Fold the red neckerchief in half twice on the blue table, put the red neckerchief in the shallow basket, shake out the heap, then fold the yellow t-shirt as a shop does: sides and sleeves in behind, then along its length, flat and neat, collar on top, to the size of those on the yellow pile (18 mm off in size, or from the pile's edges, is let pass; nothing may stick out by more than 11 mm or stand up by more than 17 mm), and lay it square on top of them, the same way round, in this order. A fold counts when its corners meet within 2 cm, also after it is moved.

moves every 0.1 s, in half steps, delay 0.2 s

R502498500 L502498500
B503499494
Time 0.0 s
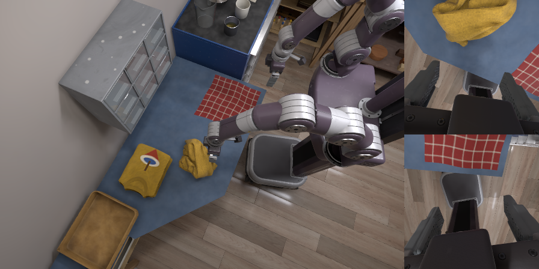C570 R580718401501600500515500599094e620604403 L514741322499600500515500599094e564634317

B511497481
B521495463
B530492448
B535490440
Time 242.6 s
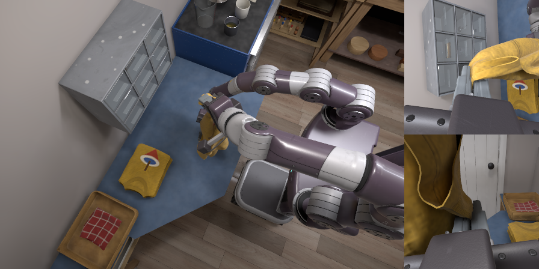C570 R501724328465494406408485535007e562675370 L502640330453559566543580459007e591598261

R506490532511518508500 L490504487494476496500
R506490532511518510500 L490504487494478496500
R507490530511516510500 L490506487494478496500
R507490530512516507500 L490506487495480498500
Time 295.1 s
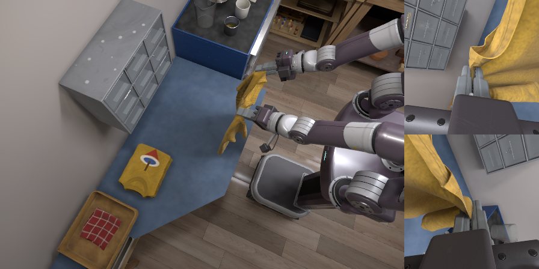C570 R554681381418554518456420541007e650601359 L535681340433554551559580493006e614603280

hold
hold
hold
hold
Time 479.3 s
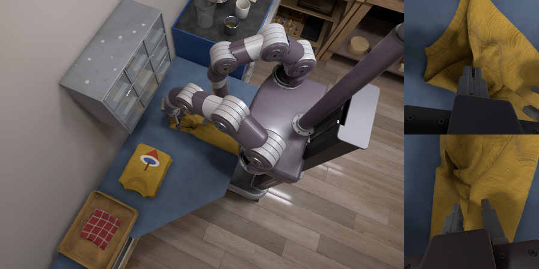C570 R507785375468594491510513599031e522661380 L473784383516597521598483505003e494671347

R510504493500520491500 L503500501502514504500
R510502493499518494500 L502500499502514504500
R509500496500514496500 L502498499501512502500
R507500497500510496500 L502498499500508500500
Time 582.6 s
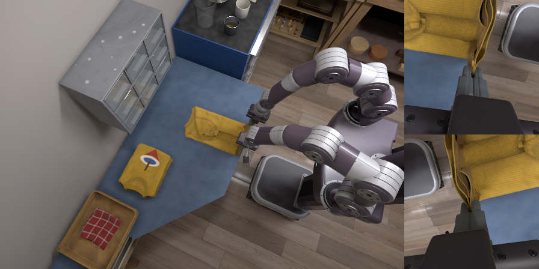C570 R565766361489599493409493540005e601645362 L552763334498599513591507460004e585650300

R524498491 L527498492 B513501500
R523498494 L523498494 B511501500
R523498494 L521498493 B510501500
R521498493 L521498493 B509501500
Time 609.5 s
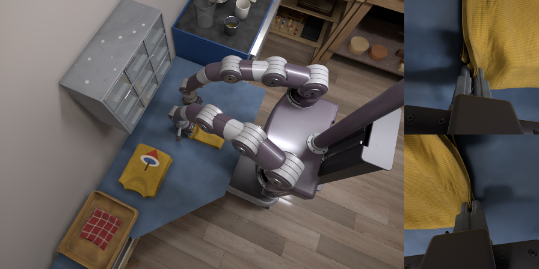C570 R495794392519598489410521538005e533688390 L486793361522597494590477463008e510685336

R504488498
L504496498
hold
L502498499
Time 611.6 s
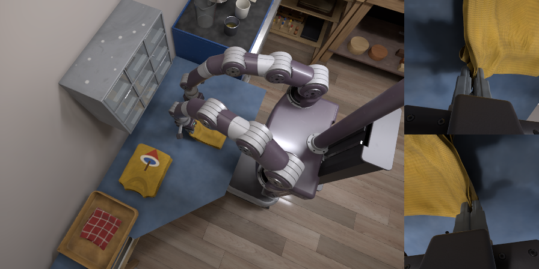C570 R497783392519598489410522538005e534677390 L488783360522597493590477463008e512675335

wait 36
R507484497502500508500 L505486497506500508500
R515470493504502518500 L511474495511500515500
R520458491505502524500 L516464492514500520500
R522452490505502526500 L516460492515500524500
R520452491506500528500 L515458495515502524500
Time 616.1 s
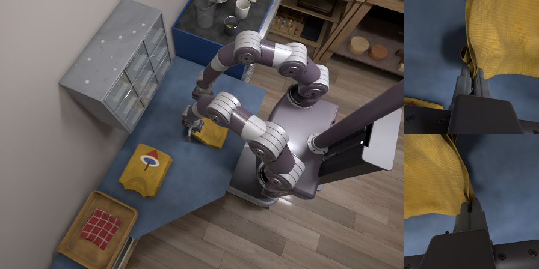C570 R503768389485599497409488540005e545650386 L492771358493599512591511461008e523653329

R515458495514500526500e543466478 L509464496513502527500e523462498
R514460496513502527490e550474479 L507464497511502528500e516460506
R512464497513502527500e552482478 L505466497511502528500e505480506
R510462498513502529500e526492490 L504466498512502530500e526480495
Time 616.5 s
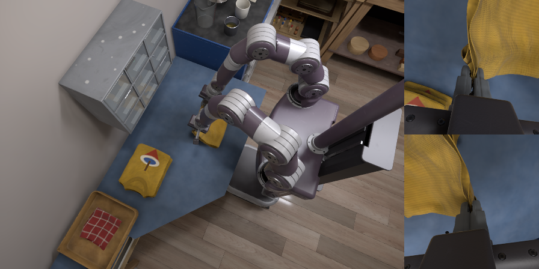C570 R506761388468595505413469538005e554642382 L494764357476595520587530462008e528644328

R507460497513502529500 L503462501513502529500
R506460495513500529500 L500462500513502529500
R507462497513500529500 L500466500513500529500
R505468497512500525500 L500472500511500524500
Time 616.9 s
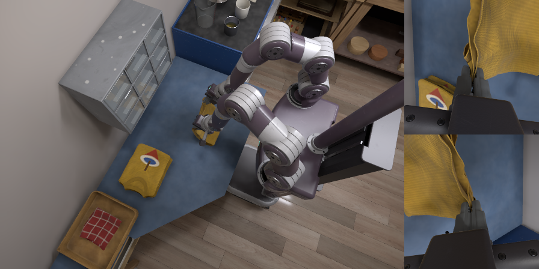C570 R508752387446583515424445534005e561638378 L494755357454584530576554465008e534640327

R502476499508500518500 L501476502508502518500
R500488500505500511500 L500488500505500511500
L500496500
R502498499
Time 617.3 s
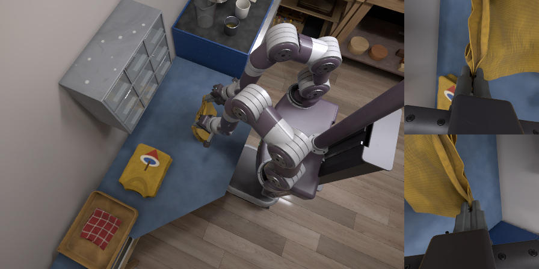C570 R508747387436574520432433531005e563637376 L494751357444575535568566468007e537640327

hold
hold
hold
hold
hold
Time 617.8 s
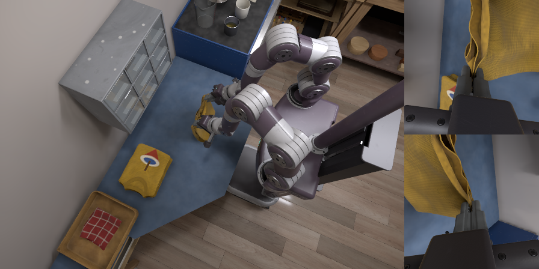C570 R508747387435573520433432530005e563637376 L494751357443574535568567469007e537640327

hold
R502496499 L502496499
R502486499e500488500 L502486499e499488498
R502472499e498474501 L502470499e500474500
R502458499e500460500 L502456499e499460498
R504448498e506452499 L502448499e503452497
R504446498e507450501 L502448499e502450495
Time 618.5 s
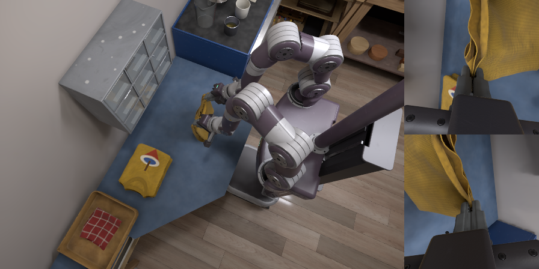C570 R508742387435573520433432530005e563632376 L494746357443574535568567469007e537635326

R502452499e503454501 L504452498e501454497
R500456500e498458501 L502456499e498458501
R500456500e498458501 L500456500e498458501
R502458499e496460502 L502458499e496460502
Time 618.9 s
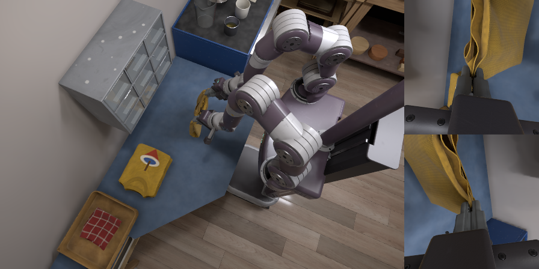C570 R508731387435573520433432530005e564621376 L494735357443574535568567469007e538624326

R504468498e489468501 L504468498e494468505
R504484498 L502484499e494484505
hold
L502498499
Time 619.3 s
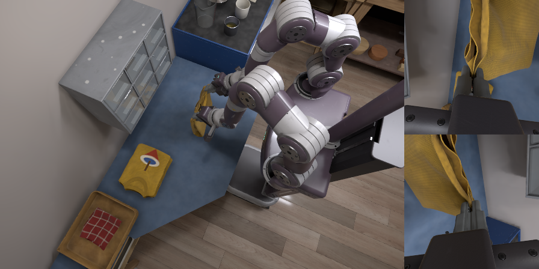C570 R508724387435573520433432531005e563615376 L494728357443574535568567469007e537618327

hold
hold
R502496499
hold
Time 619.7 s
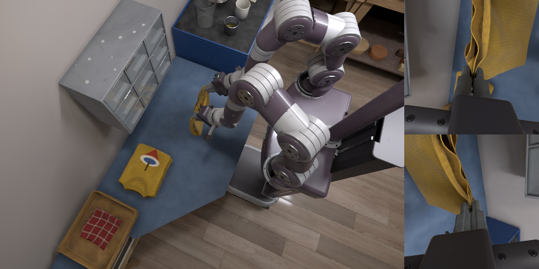C570 R508724387435573520433432531005e563615376 L494728357443574535568567469007e537618327

hold
hold
hold
hold
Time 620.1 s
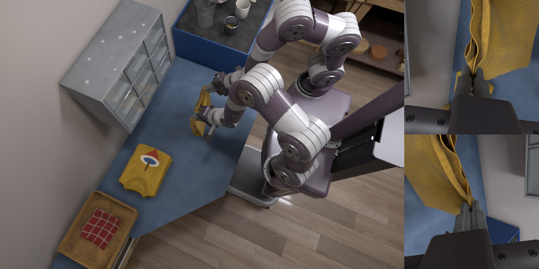C570 R508724387435573520433432530005e563615376 L494728357443574535568567469007e537618327

hold
hold
hold
hold
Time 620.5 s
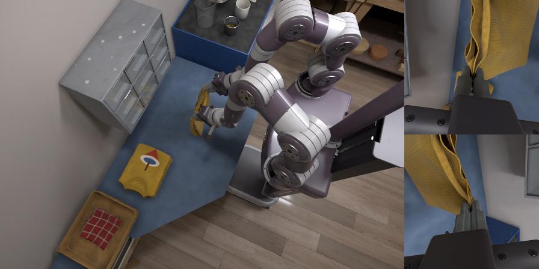C570 R508724387435573520433432530005e563615376 L494728357443574535568567469007e537618327

hold
hold
hold
hold
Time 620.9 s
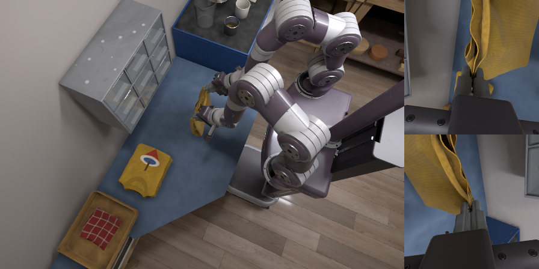C570 R508724387435573520433432530005e563615376 L494728357443574535568567469007e537618327

hold
hold
hold
hold
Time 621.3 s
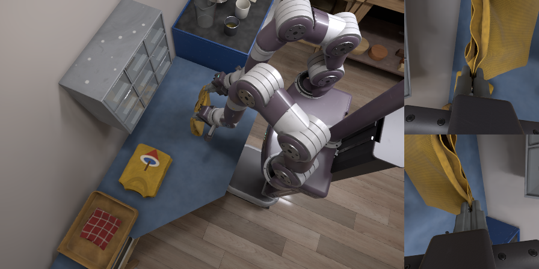C570 R508724387435573520433432530005e563615376 L494728357443574535568567469007e537618327

B500501499
B500507496
B499516490
B499527484
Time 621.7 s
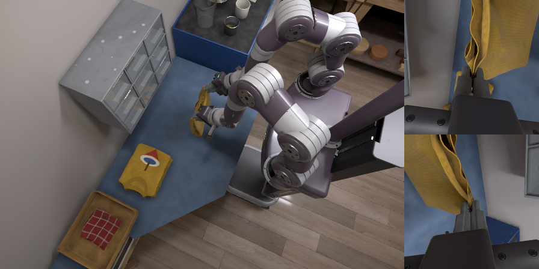C570 R508724387435573520433432531005e563615375 L494728357443574535568567469007e536618326

B499536478
B499545472
B499553467
B500559464
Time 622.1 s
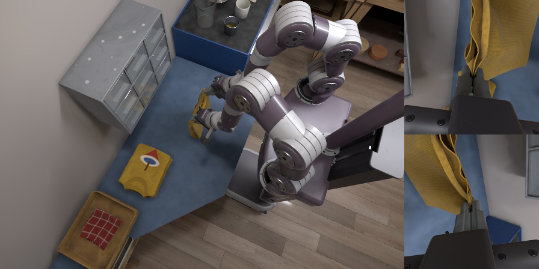C570 R506724379437573525435432535005e560615364 L490728350446574539565567464007e530618317

B500563462
B500567459
B499568458
B499567458
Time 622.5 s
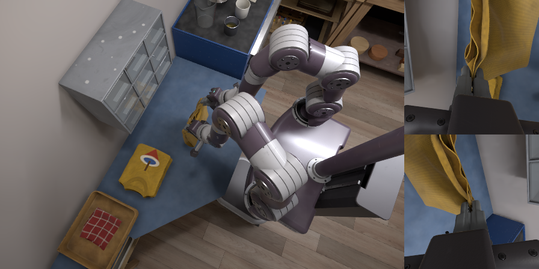C570 R502724368439573531439432541005e553615344 L483728341450574544562567458007e518618301

B500566459
B500563461
B500558464
B499551468
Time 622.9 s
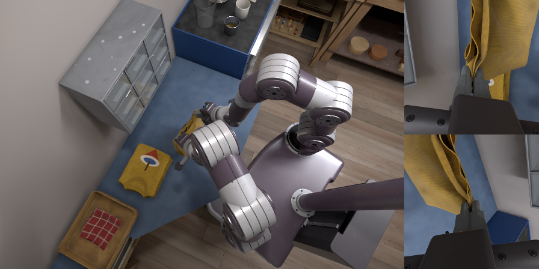C570 R495724354444573538445432548005e543615325 L473728329456574551556567451007e503618286

B499544473
B499535478
B499526484
L506498503500502500495 B500516490
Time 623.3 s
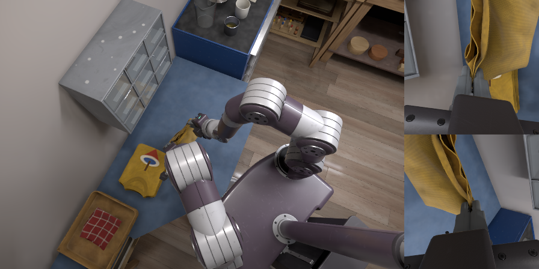C570 R488724343448573544450432554005e535615312 L464728321461574555551567446007e492618277

hold
B500501500
B499501500
B500502498
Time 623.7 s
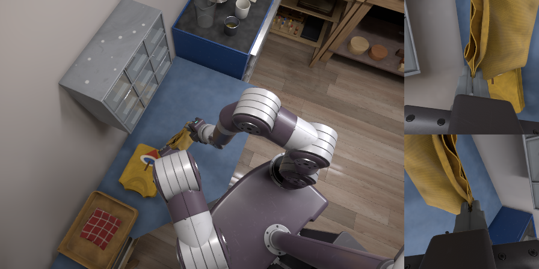C570 R487724342449573545451432555005e533615310 L463728320463574556550567444005e489618275

B500503498
B500504498
B500505497
B500506496
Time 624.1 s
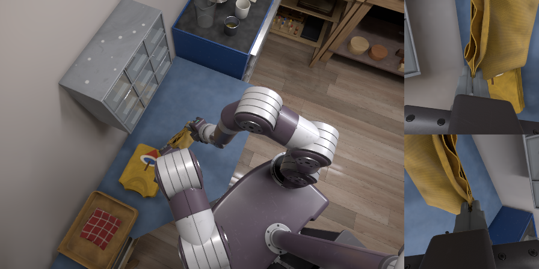C570 R487724342449573545451432555005e533615309 L463728320463574556549567444005e489618274

B499507496
B499508495
B500508495
B500509495
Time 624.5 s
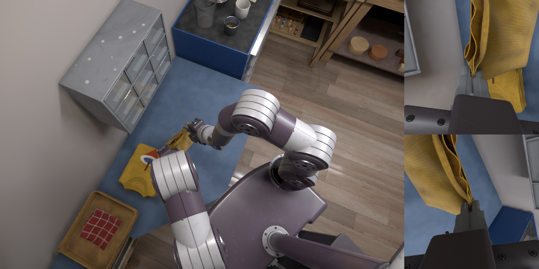C570 R486724340449573546452432556005e531615307 L461728319464574556549567443005e487618273

B500509495
B500509494
B500510493
B499511493
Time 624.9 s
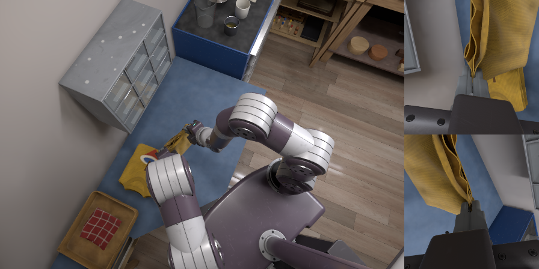C570 R485724339450573546453432556005e529615305 L459728318465574557548567443005e484618272

B499511494
B499510494
B500510493
B500511493
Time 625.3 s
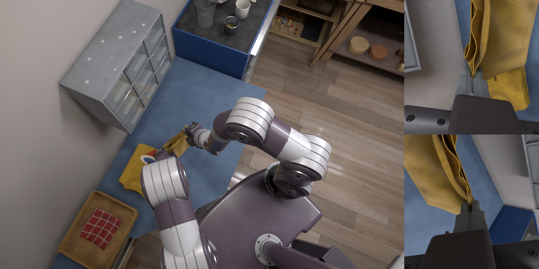C570 R484724337451573547454432557005e527615302 L458728316466574557547567442005e482618270

B500511493
B499510494
B499510494
B500510494
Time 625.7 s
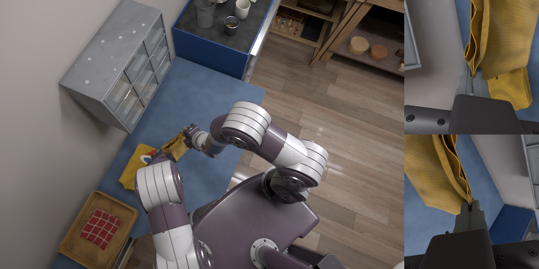C570 R482724335452573548455432558005e525615299 L456728315467574558545567441005e479618268

B500510494
B500509494
B500508495
B500508496
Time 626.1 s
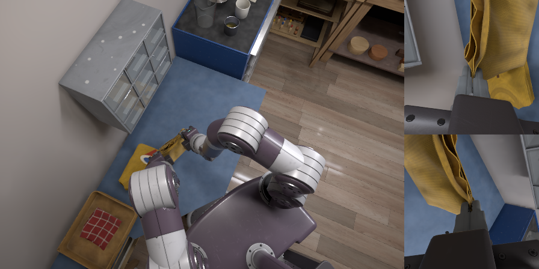C570 R481724334453573549456432559005e523615297 L454728314468574559544567440005e476618266

B499507496
B499506496
B500506496
B500505497
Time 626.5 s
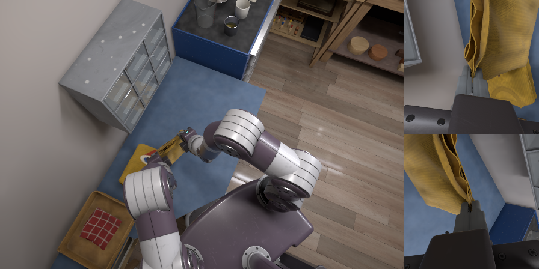C570 R479724332454573550457432559005e522615295 L453728313469574559543567439005e474618265

B500504498
B500503498
hold
hold
